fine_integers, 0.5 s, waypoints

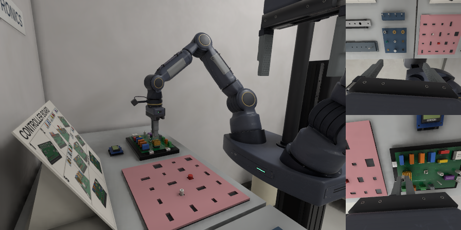R 483 -253 92, 0 0 -100, 10 -99 0, 11. L 392 290 358, 0 0 -100, 0 -100 0, 110. Base. Camera 686 510 347, -35 -91 -21, -94 35 1
48303,-25309,9184,-31348,-1591,25,1083,39182,28975,35771,31405,0,-37,11000,0,0,0

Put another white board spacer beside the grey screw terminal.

44659,-37200,8557,-31376,-1578,59,0,39173,28934,35786,31412,0,-17,11000,-1,-7,0
